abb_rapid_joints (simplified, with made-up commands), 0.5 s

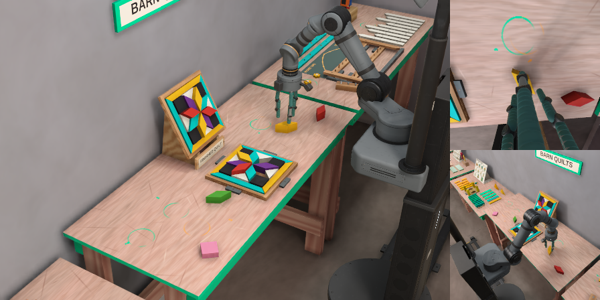R joints 37 -36 31 110 -11 45 -55, 538 -97 73, 0 1 -100, 67 -74 0, 57. Torso joints 764. Base. Camera -423 1917 1377, 44 -70 -55, -85 -53 0
MoveAbsJ [36.7,-35.9,31.2,110.3,-11.0,44.6,-55.2], v10, fine, tool0;
g_MoveTo 57.2;
Set_torso [764.0];
Set_base [0.0,0.0,0.0];

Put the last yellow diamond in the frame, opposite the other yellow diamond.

MoveAbsJ [36.7,-35.9,32.0,110.6,-11.0,43.1,-54.4], v20, fine, tool0;
